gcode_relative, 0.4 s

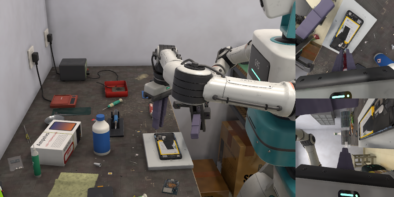R 313 -11 86, 16 99 -5, -17 -3 -99, 0. L 435 -92 77, 8 -7 -99, 67 75 0, 11. Base. Camera 432 973 646, 3 -91 -41, -100 -4 1

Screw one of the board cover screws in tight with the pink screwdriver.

T1 G91 G1 X0.0 Y0.0 Z0.0 A0.0 B0.0 C0.0 S0.5
T2 G91 G1 X-0.3 Y-4.2 Z0.0 A0.2 B-0.3 C50.3 S0.0
